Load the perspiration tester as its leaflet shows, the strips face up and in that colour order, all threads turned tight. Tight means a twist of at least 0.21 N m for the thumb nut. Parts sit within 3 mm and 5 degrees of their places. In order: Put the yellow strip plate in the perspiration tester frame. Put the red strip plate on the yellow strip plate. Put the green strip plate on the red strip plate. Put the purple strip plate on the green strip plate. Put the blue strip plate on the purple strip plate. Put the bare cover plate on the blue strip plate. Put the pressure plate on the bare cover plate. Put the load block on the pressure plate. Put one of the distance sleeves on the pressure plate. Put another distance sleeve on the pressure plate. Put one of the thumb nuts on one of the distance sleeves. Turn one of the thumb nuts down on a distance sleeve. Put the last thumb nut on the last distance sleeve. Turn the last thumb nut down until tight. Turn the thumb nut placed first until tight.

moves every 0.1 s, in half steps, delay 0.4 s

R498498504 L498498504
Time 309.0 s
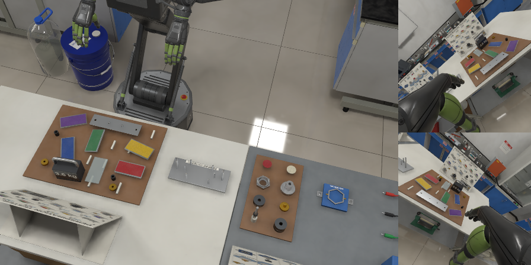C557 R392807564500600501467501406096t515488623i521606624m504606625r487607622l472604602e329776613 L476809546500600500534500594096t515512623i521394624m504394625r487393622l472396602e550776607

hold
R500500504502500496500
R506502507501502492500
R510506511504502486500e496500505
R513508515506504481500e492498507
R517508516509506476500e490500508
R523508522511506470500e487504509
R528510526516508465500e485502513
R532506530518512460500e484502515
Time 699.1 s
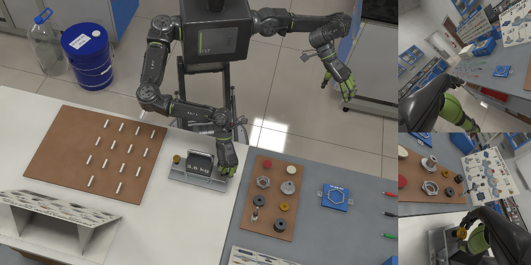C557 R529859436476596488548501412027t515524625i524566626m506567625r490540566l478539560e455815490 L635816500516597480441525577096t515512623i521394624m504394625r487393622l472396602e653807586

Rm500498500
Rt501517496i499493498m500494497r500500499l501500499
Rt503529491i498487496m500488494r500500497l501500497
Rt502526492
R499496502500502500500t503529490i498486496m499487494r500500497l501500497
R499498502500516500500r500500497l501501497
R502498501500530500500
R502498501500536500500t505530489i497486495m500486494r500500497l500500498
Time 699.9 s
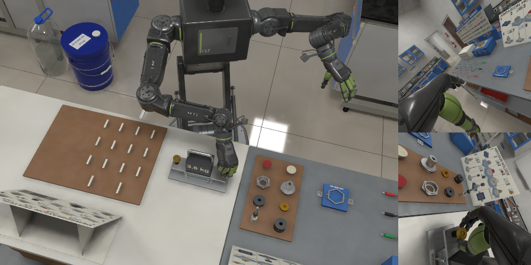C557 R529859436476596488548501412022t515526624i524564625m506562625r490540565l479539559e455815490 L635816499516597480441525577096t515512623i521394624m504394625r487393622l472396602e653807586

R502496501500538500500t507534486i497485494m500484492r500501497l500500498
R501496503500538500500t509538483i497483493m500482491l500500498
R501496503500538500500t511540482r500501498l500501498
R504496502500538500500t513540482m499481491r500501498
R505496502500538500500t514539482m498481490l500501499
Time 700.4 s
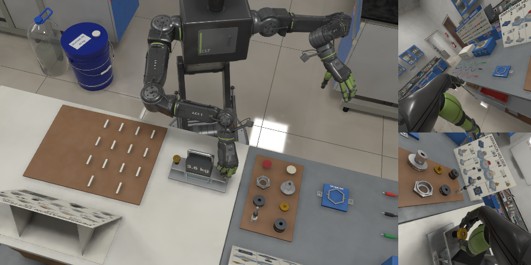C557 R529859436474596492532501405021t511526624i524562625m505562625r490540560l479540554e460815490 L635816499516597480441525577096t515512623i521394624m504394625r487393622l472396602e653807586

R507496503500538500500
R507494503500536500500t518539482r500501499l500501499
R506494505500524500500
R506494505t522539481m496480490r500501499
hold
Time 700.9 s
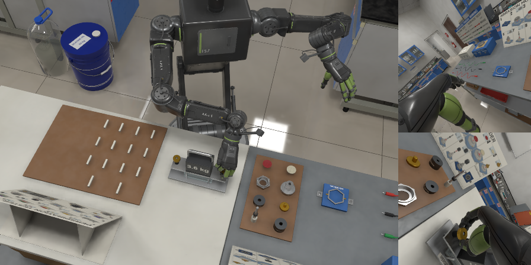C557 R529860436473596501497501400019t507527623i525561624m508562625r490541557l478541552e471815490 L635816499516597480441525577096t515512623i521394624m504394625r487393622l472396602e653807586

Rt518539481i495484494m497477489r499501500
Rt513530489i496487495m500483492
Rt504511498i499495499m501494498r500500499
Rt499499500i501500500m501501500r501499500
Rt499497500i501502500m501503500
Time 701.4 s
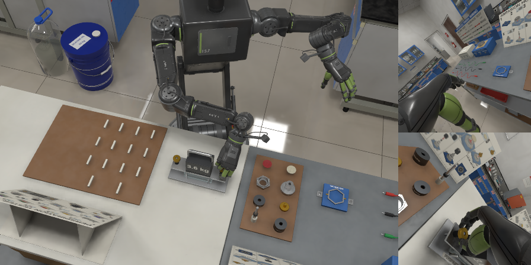C557 R529859436473596506480500402019t510528624i525561624m505564625r490542556l478542551e477815490 L635816499516597480441525577096t515512623i521394624m504394625r487393622l472396602e653807586

Rt500496499i501505499m501505499
Rt503493500i500510500m501507499r500498503l501498502
Rt504495500i499508500m501507499r499499506l501498505
Rt504498501i499504501m500503500l500499504
R497498503500498500500t503501501i499501501m500499501r500500503l500499503e501492498
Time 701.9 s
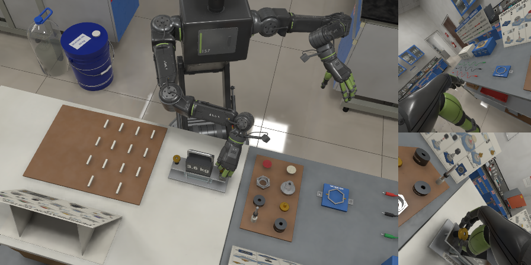C557 R530859436473596506480500402024t510525624i525563625m505567626r491542556l478542551e477815490 L635816499516597480441525577096t515512623i521394624m504394625r487393622l472396602e653807586

R497498503500484500500r500500502l500500503
R495498502500470500500r500500502
R494498504501464498500t500501500r500500502l500501503
R496498505501462498500r500500502l500500502
R497498503500462500500r500500502
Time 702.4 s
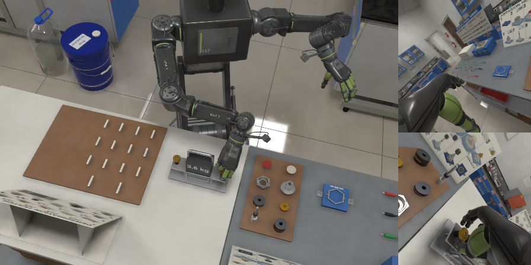C557 R530859436473596506481500402037t514520624i524572625m506574625r490541562l478540555e477814490 L635816500516597480441525577096t515512623i521394624m504394625r487393622l472396602e653807586

R495498502500464500500r500500502
R495498502500464500500
R495498502500462500500
R495498502499462497500e462498502
R495496502499466497500
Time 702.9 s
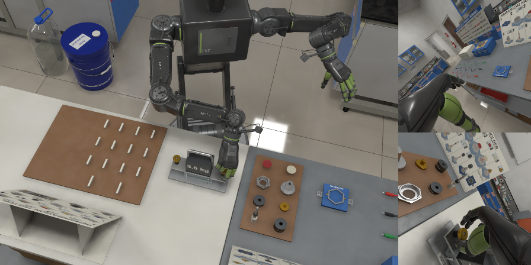C557 R529859436472596497512501401035t515521625i524572625m506572626r490540565l478539559e467815490 L635816500516597480441525577096t515512623i521394624m504394625r487393622l472396602e653807586

R495496502500478500500
hold
hold
Rt500506500i500495500m500494500
hold
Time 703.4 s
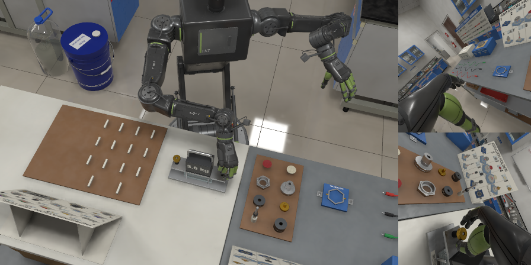C557 R529859436475596488545500410035t515521625i524572625m506572626r490540566l478539559e456815490 L635816499516597480441525577096t515512623i521394624m504394625r487393622l472396602e653807586

Rt500506500i500494500m500494500
Rt500500499i500494500m500494500
Ri500494500m500494500
Ri500499499m500494499
Rt501510498i499496498m500496498l501500500
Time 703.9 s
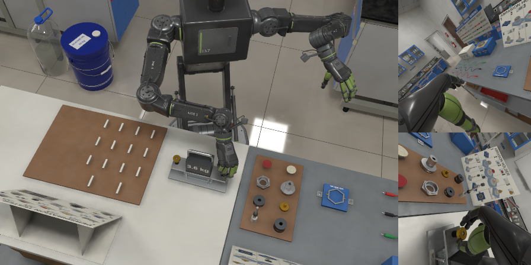C557 R529859436475596488548501412028t515524625i524568626m506568626r490540566l478539559e456815490 L635816499516597480441525577096t515512623i521394624m504394625r487393622l472396602e653807586

Rt503527493i498489497m499490495r500500497l501500498
Rt503533489i498485495m499487493
Rt503531489r500500497l501500497
R499498502500502500500i497484495m500486493r500500497
R500498500500516500500r500500497l501500498
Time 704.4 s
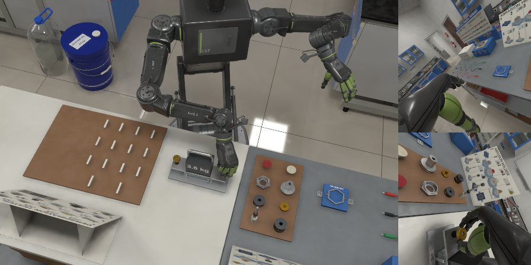C557 R529859436475596488548501412023t515525624i524564625m506562626r490540566l479539559e456815490 L635816499516597480441525577096t515512623i521394624m504394625r487393622l472396602e653807586

R502496501500530500500i497485495r500500497l500500498
R502498501500536500500t505533487i497484494m499485493r500500497l500500498
R502498501500538500500t507536485i497483494m499483492l500500498
R501496503500538500500t510540482i496482493m499481490r500501497l500501498
R501496503500538500500t512542481i496481493m499480490l500501498
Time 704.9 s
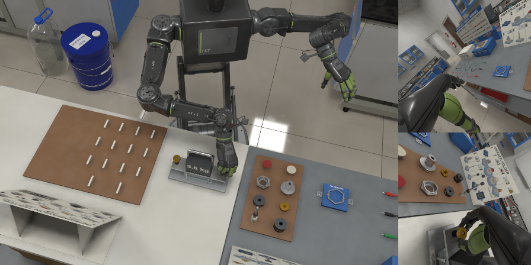C557 R529859436475596489544501410021t514526624i524563625m506562625r490540561l479539556e457815490 L635816499516597480441525577096t515512623i521394624m504394625r487393622l472396602e653807586

R503496503500538500500m498479489
R505496502500538500500t515541481r499501499l500501499e548488500
R505496502500538500500
R505494502500536500500t518540481i497479491m505486493r499501499l500501499
R507494503502524501500
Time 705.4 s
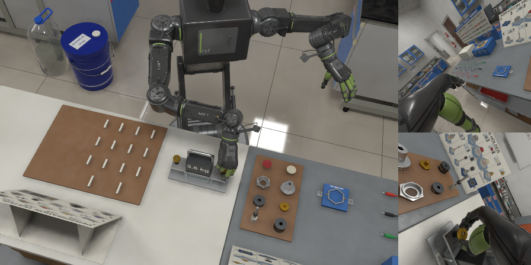C557 R529860436473596498511501401019t508527624i523562625m507562625r490541557l479540552e466815490 L635816499516597480441525577096t515512623i521394624m504394625r487393622l472396602e653807586

Rt519539481i495478491r500502499
hold
Rt520539481i494478491m502484492r500501500
Rt516530489i499482493m501489494
R514494502t505511498i501493498m500497499
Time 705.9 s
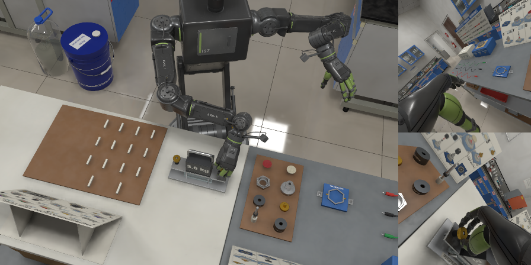C557 R528860436473596506481500402015t506529623i526562625m503559624r490542556l478542551e476814490 L635816499516597480441525577096t515512623i521394624m504394625r487393622l472396602e653807586

Rt498499500i501501500m499502501
Rt499497500i500503500m499504501
Rt500496500i501505500m499505500
Rt506492500i501509499m501510499r500498504l500499504
Rt509493501i501506500m501509499r500499504l500499503
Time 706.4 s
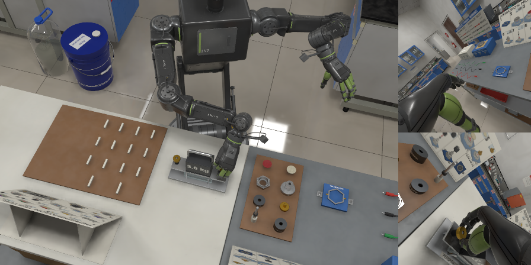C557 R528860436472596506480500402017t507529623i523564626m504558624r490543556l478542551e476814490 L635816499516597480441526577096t515512623i521394624m504394625r487393622l472396602e653807586

Rt507497501i500503500m504508499r500498507l501498505
R495498502498498499500t504501500m503502500r500500504l500500503
R495498502498484499500t502502500m502499500r500501503l500500503
R496498505500470500500r500500502l500500502
R494498504500464500500t501501500
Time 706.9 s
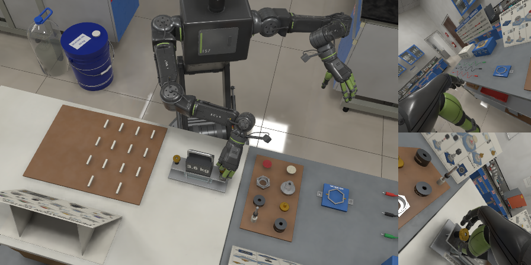C557 R531859436473596506480501402036t510520624i524572625m503571625r490542559l478541553e478814490 L636816500516597480441525577096t515512623i521394624m504394625r487393622l472396602e653807586

R496498505500462500500l501500501
R497498503501462498500r500499501l501500501
R497498503501464498500
R495498502500464500500r500499501
R495498502500462500500r500500501l500499501
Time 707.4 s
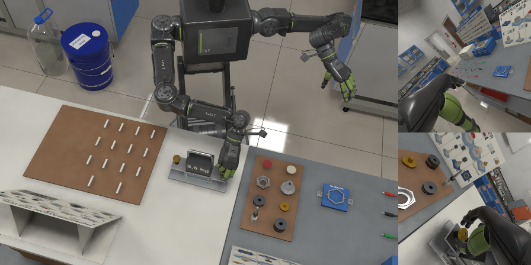C557 R530859436472596501498500400036t515521624i524572625m506573625r490541564l478540558e471814490 L635816500516597480441525577096t515512623i521394624m504394625r487393622l472396602e653807586

R495498502501462498500
R495498502501466498500e466494502
R497496503498480499500
R499496502498492499500
hold
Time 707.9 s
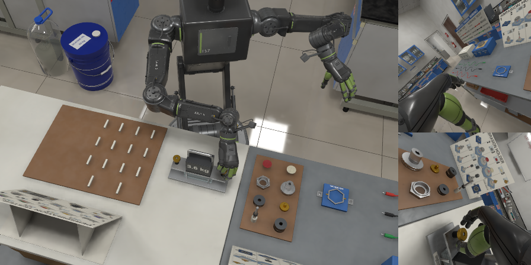C557 R529859436473596492533501405036t515521624i524572625m506573625r490540566l479540559e461815490 L635816499516597480441525577096t515512623i521394624m504394625r487393622l472396602e653807586

hold
Rt500504500i500495500m500496500
hold
Rt500501500i500495500m500496500
Rt500499500i500495500m500496501
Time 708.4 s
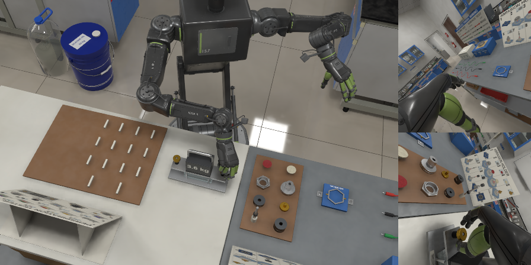C557 R529859436476596487548500412036t515521624i524572625m506573625r490540566l479539559e456814490 L635816499516597480441525577096t515512623i521394624m504394625r487393622l472396602e653807586

R497498501i500495500m500496501
Rt500499500i500494500m500495500
Ri500494500m500494500
Ri500499500m500494500
R497498503m500495500
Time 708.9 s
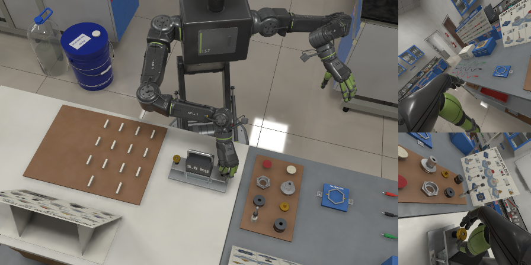C557 R529859436476596487548500412029t515523624i524566626m506568625r490540566l479539559e456814490 L635816500516597480441525577096t515512623i521394624m504394625r487393622l472396602e653807586

Rt501516497i499491497m500494497r500500499l500500499
Rt503531491i497483494m499487493r500500497l501500497
Rt505541483i496477491m499481489
R497498503500502500500t503533488i497481493m499484492r500500497l501501497
R499498502500516500500t503527491i497484494m500487493r500500497l501501497
R499498502500530500500
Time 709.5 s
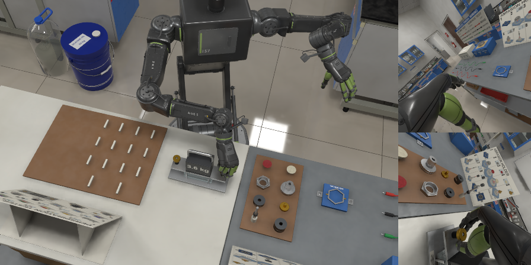C557 R529859436476596487548500412023t515523624i524562626m506561626r490540566l479539559e456814490 L635816499516597480441525577096t515512623i521394624m504394625r487393622l472396602e653807586

R501498503500536500500r500500497l500500498
R501498503500538500500t506531488i497482493m499484492l500500498
R499498502500540500500t509535486i497480492m499481491r500501497l500500498
R499496502502540501500t512539483i497479491m499479489l500501498
R501496503502538501500i496480491r500501498
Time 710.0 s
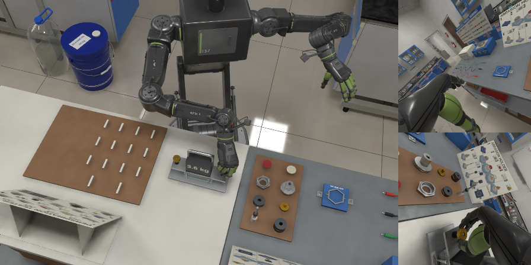C557 R529859436475596490538500408021t513525624i524561626m506562625r490540561l479540555e459815490 L635816499516597480441525577096t515512623i521394624m504394625r487393622l472396602e653807586

R503498503500538500500t515539483i495482492r500501498
R505498504500538500500t516540482l500501499
R504496506502536501500t519540482r499501499
R504496506502524501500
Rt515538482m494475487r499501499
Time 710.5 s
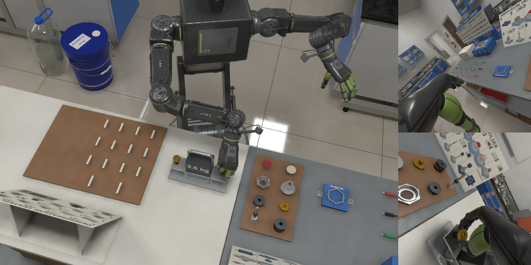C557 R529859436473596499504501400019t507525624i526557625m510562625r490541557l479541552e469815490 L635816499516597480441525577096t515512623i521394624m504394625r487393622l472396602e653807586

Rt506536483i495483493m493469484
Rt496518491i496485494m496476489
Rt497516493m499479490r500501500
Rt495506498i496491496m499488494r500499502l500499501
Rt492487505i500506500m500502499r500499504l501498505
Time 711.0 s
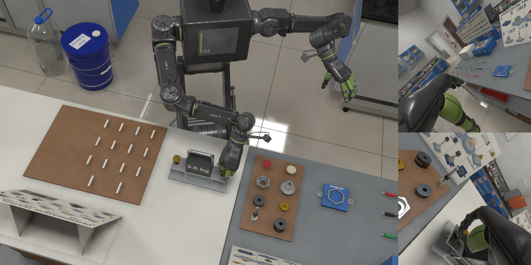C557 R531859435473596505481500402000t525546617i523551623m509562625r490542556l478542551e477814490 L636816499516597480441525577096t515512623i521394624m504394625r487393622l472396602e653807586

Rt491474507i501515501m500513500r500498508l501498507
Rt491471507i500514500m500513500r500499505l501499506
Rt488465507i500513500m500512500
Rt492481501m499504500r500500502l500500502
Rt498496500
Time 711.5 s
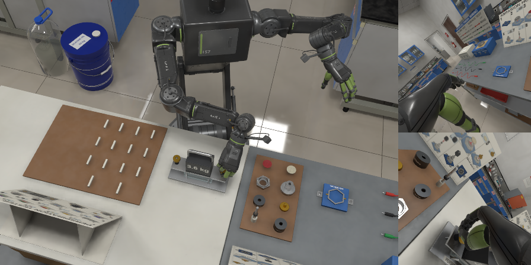C557 R531859435474596505481500402000t524549617i523556625m506562625r490542558l478541552e477814490 L635816499516597480441525577096t515512623i521394624m504394625r487393622l472396602e653807586

Rt501503500m500498500r500500502
Rt502505500r500500502
hold
R497496503500500500500
hold
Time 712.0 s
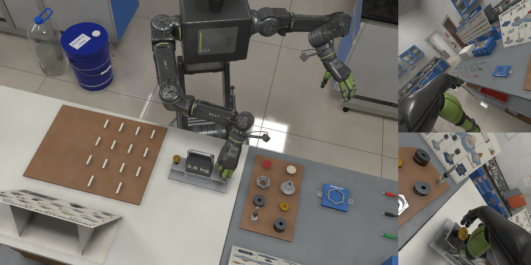C557 R530859436473596506480501402044t513515624i524574625m506575625r490541564l478539559e477815491 L635816500516597480441525577096t515512623i521394624m504394625r487393622l472396602e653806586

hold
hold
R498498504500486500500
R496498505500474500500t501508499i499496500m500496499r500500499e471496496
R493498506500468500500t500501500i499500500m500499500r500499500
